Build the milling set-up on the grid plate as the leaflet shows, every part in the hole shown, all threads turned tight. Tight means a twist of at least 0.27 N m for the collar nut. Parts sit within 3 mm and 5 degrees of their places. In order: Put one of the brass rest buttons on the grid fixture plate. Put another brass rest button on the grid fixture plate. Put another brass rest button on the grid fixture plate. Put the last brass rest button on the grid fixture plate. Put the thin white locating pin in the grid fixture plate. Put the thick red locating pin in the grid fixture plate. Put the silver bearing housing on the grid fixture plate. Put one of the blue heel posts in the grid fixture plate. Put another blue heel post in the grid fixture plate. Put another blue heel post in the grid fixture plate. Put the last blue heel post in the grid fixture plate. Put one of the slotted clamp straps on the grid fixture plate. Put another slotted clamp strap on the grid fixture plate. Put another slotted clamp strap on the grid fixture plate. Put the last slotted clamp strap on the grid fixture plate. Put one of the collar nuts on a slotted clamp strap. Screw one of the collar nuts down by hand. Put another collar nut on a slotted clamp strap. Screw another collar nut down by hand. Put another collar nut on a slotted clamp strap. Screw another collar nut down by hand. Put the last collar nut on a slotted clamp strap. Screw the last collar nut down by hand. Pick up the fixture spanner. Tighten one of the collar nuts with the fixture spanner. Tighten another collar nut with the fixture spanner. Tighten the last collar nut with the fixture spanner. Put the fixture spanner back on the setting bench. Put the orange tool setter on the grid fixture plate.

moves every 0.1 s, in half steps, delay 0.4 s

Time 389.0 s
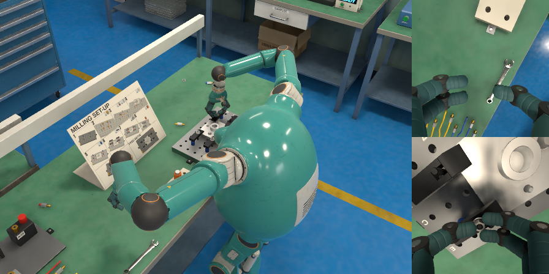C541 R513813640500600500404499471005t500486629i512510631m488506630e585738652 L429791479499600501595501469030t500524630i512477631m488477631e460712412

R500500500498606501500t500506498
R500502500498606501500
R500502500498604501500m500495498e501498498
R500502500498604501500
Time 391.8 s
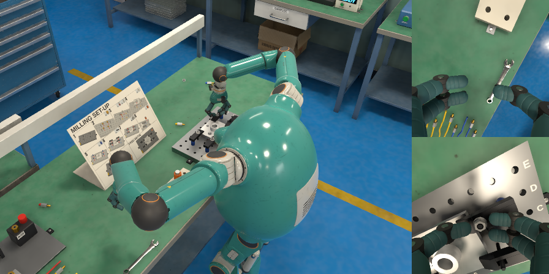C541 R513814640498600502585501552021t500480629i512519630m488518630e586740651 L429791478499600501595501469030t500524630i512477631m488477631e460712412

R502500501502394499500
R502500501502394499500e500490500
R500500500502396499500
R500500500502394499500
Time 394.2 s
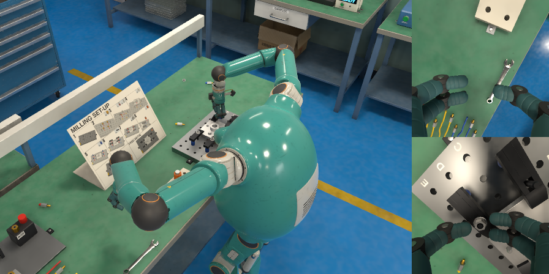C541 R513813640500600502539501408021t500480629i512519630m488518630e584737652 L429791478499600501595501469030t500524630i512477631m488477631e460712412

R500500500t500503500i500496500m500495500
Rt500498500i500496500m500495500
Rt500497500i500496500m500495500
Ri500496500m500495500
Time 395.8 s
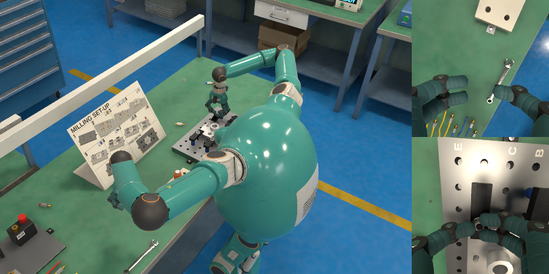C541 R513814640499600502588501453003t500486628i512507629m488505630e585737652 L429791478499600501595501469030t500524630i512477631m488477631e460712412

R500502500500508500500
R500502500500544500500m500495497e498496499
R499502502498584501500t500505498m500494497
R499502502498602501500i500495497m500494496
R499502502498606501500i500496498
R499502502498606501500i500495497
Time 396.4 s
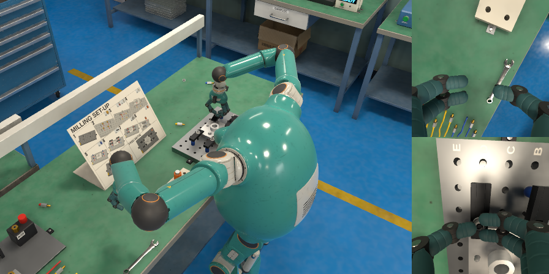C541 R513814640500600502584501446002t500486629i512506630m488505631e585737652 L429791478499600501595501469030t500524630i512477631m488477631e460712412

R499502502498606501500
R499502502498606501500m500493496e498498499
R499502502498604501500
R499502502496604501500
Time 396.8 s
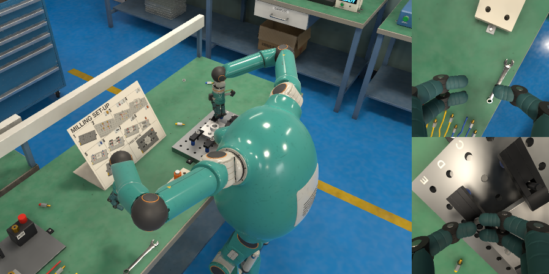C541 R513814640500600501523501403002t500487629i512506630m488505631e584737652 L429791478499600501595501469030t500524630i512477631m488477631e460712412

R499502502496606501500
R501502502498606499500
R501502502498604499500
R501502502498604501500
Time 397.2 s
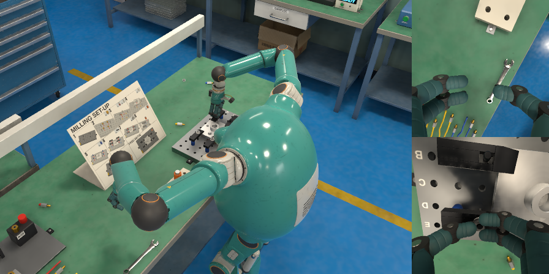C541 R513814640500600501446500416002t500487629i512506630m488505631e584738652 L429791478499600501595501469030t500524630i512477631m488477631e460712412

R501502502498606501500e504496499
R501502502498606501500
R502502501498604501500
R502500501498604501500
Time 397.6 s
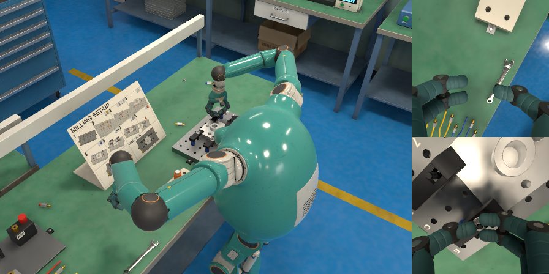C541 R513814640500600500402500480002t500487629i512506630m488505631e585739652 L429791478499600501595501469030t500524630i512477631m488477631e460712412

R502500501498606501500
R502502501498606501500
R502500501498606501500
R502500501496606501500e500498500
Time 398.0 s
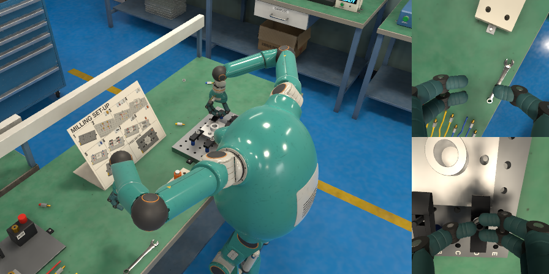C541 R513814640498600500418499557002t500486629i512506630m488505631e586739651 L429791478499600501595501469030t500524630i512477631m488477631e460712412

R502502501496604501500
R500500500498604501500
R501500498498606499500
R500500500498606501500
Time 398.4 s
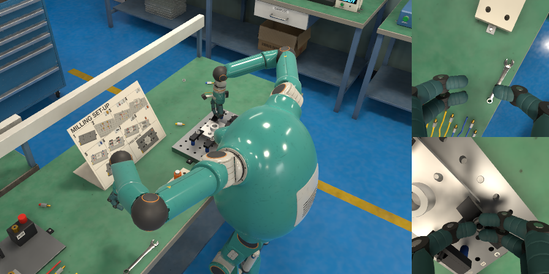C541 R513814640498600501485499599002t500486629i512506630m488505631e587740651 L429791478499600501595501469030t500524630i512477631m488477631e460712412

R500502500498598501500
R500500500500560500500
R500500500500520500500
Rt500504499m500495497
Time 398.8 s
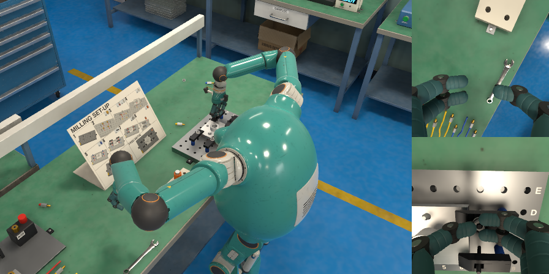C541 R513814640498600501561500580002t500486629i512506630m488505631e586740651 L429791479499600501595501469030t500524630i512477631m488477631e460712412

Rt500503499i500496497
Rt500502499i500497498m500496497
Rt500501499i500499499m500499499
Rt500499500i500501500m500501500
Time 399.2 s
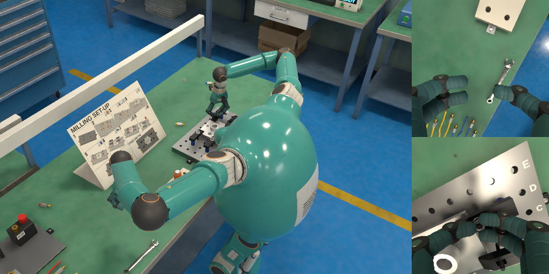C541 R513814640498600502585501552002t500486629i512506630m488505631e586741651 L429791478499600501595501469030t500524630i512477631m488477631e460712412

Rt500498500i500502500m500502500
Rt500497500i500504500m500504500
Rt500496500i500505500m500505500
Rt500492501i500510501m500512500
Rt500496500
Rt500499500
Rt500502500i500503500
hold
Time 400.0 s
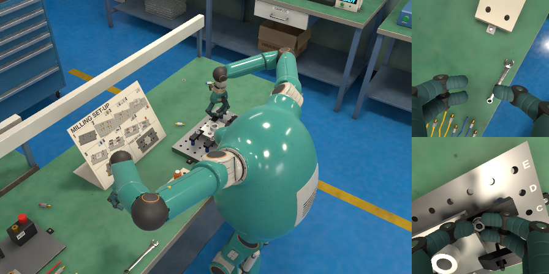C541 R513814640498600502585501553009t500483629i512510630m488508631e587741651 L429791479499600501595501469030t500524630i512477631m488477631e460712412

hold
R500500500500494500500
R500496500500458500500e500488500
R500492500502420499500
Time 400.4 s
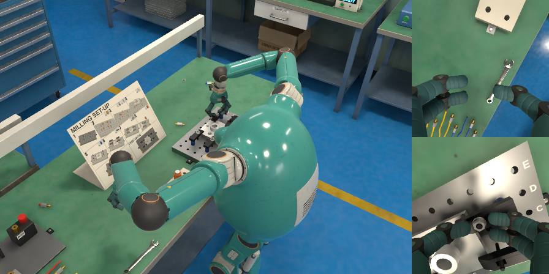C541 R513814640498600502585501553021t500480630i512518631m488518631e587741651 L429791478499600501595501469030t500524630i512477631m488477631e460712412

R498492499502404499500
R498498499502402499500
R500500500502402501500
R500500500502400501500
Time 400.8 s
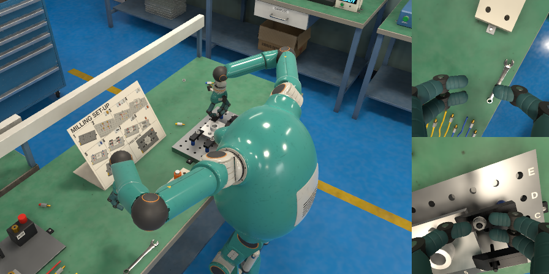C541 R513813640498600501571500570021t500480630i512518631m488518631e587740651 L429791479499600501595501469030t500524630i512477631m488477631e460712412

R500500500502400499500
R500500500502402499500
R500500500502402499500e496492501
R499500502502400499500
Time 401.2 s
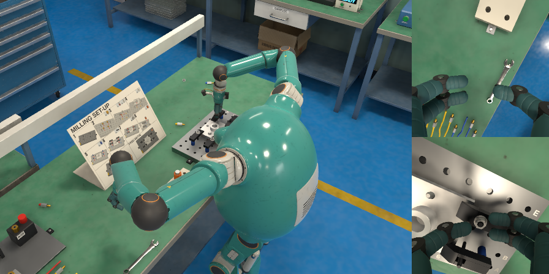C541 R513813640497600501504499600021t500480630i512518631m488518631e587739651 L429791479499600501595501469030t500524630i512477631m488477631e460712412

R500500500502400499500
R500500500502400499500
R500500500502400499500
R500500500502402499500
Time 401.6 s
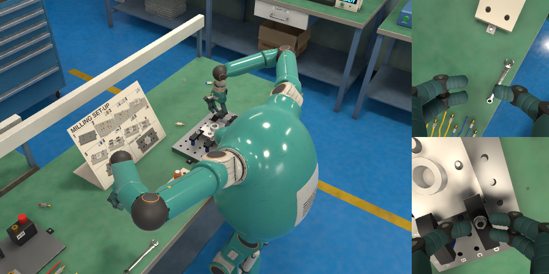C541 R513813640498600500434499575021t500480630i512518631m488518631e586738651 L429791478499600501595501469030t500524630i512477631m488477631e460712412

R498500499502402499500
R498500499502400499500e496494501
R500500500502400499500
R502500501502402499500
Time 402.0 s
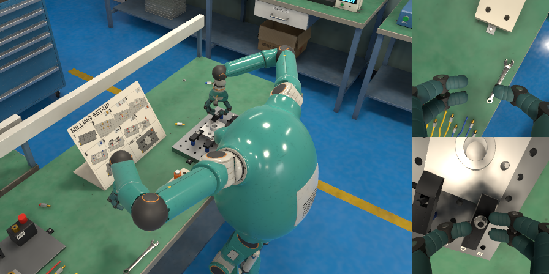C541 R513813640499600500400499508021t500480630i512518631m488518631e586738652 L429791478499600501595501469030t500524630i512477631m488477631e460712412

R500502500501402498500
R500502500501400498500
R500502500502400501500
R500502500502408501500t500505500i500495500m500495500
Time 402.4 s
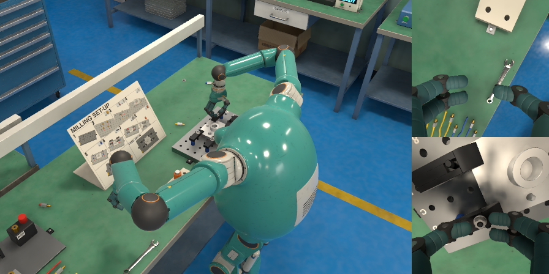C541 R513812640500600500422500438021t500480630i512518631m488518631e585738652 L429791478499600501595501469030t500524630i512477631m488477631e460712412

R500502500502444501500t500506500
R500502500500480500500i500495500m500495500
Rt500504500i500495500m500494500
Rt500503500i500495500m500495500
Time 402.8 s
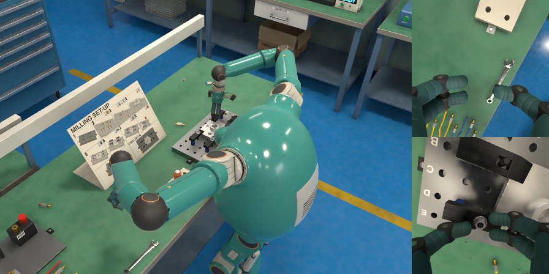C541 R513813640500600501486501401021t500481630i512518631m488518631e585738652 L429791479499600501595501469030t500524630i512477631m488477631e460712412

Rt500503500i500495500m500494500
Rt500498500i500495500m500494500
Ri500495500m500495500
Rt500501499i500499499m500499499
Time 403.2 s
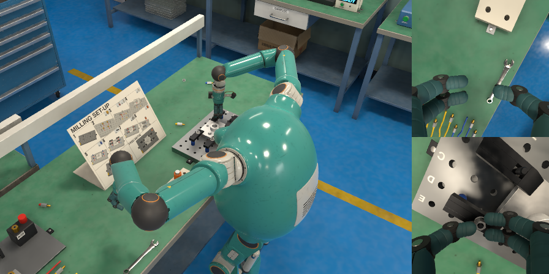C541 R513813640500600500503500400008t500487630i512512631m488512631e585738652 L429791479499600501595501469030t500524630i512477631m488477631e460712412

R500500500t500505498i500499498m500499498
Rt500504498i500500498m500500498
hold
Ri500498499m500498498
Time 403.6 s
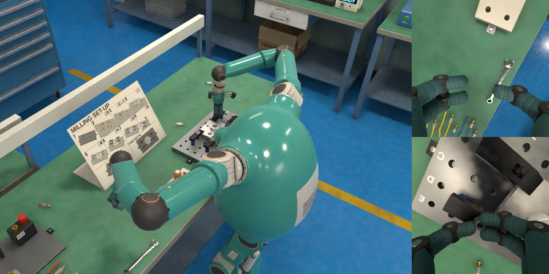C541 R513813640500600500503500400004t500486630i512507631m488506631e585738652 L429791478499600501595501469030t500524630i512477631m488477631e460712412

Rt500503499m500497498
hold
R501500498500510500500t500504499i500497499
R501502498500528500500
R501504498500546500500
R501506498498560499500t500505498i500497498m500496498
R501506498498572499500t500505497i500496498m500495498
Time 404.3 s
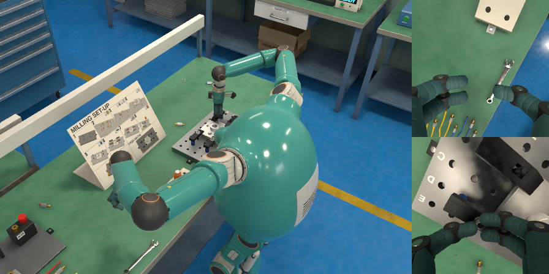C541 R513813640500600501501501400002t500488629i512507630m488507630e585738652 L429791479499600501595501469030t500524630i512477631m488477631e460712412

R501504498498582501500
R501504498498588501500
R501504498498590501500t500506497
R501504498498586499500
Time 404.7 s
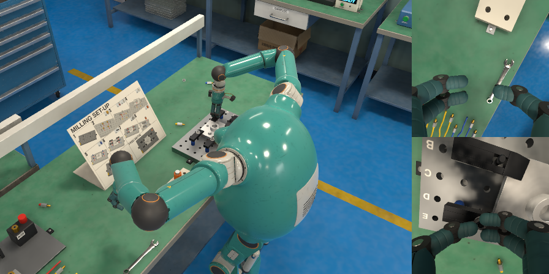C541 R513813640500600501464501407002t500488629i512507630m488507630e585739652 L429791478499600501595501469030t500524630i512477631m488477631e460712412

R501504498498578499500
R501504498498566501500
R501502498498556501500
R501504498498550499500
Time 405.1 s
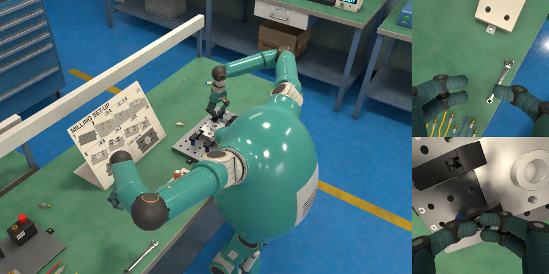C541 R513813640499600500414500449002t500488629i512507630m488507630e585740652 L429791478499600501595501469030t500524630i512477631m488477631e460712412

R501504498498548499500
R501504498498546499500
R501504498498546499500
R501504498499548502500
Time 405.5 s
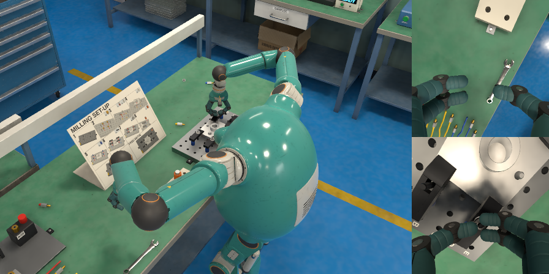C541 R513813640499600500400499494002t500488629i512507630m488507630e586740652 L429791479499600501595501469030t500524630i512477631m488477631e460712412

R501504498499548502500
R501504498498546499500
R501504498498546499500
R501504498498548499500
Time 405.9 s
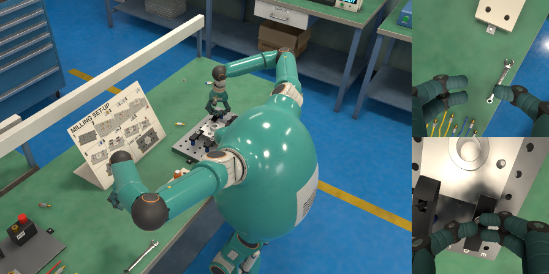C541 R513813640499600500405499530002t500488629i512507630m488507630e586741651 L429791478499600501595501469030t500524630i512477631m488477631e460712412

R501502498498548499500
R501504498498546499500
R501504498499546502500
R501504498499548502500
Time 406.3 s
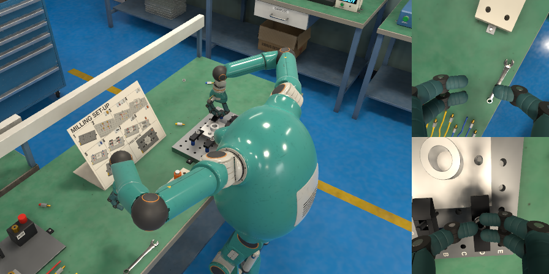C541 R513813640498600500421499561002t500488629i512507631m488507630e587741651 L429791478499600501595501469030t500524630i512477631m488477631e460712412

R500504500498548499500
R500504500498540499500
R500504500500528500500
R500500500500486500500
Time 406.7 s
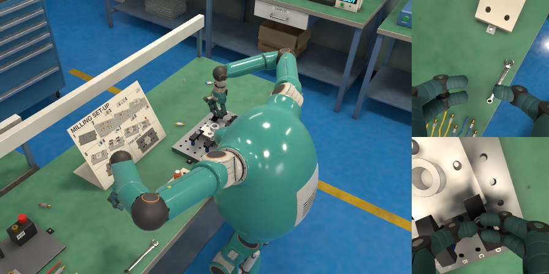C541 R513813640498600500448499585002t500488629i512507631m488508631e587742651 L429791478499600501595501469030t500524630i512477631m488477631e460712412

hold
hold
hold
hold
